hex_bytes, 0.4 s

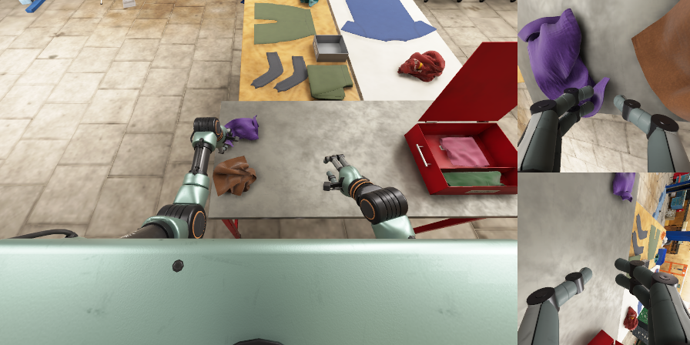R 240 566 304, -16 64 75, -13 -76 63, 30, tips 0 -24 145, 12 23 147, -12 23 146. L -145 708 511, 10 91 41, -22 42 -88, 26, tips 0 22 146, 12 -21 147, -12 -20 146. Base. Head 0 63. Camera 1637, 0 89 45, 100 0 0

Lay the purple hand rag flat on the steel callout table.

800800800800800800C368008008008008008008008008007FC7FF854800800800CAA800800800800800800800800800800800800800800
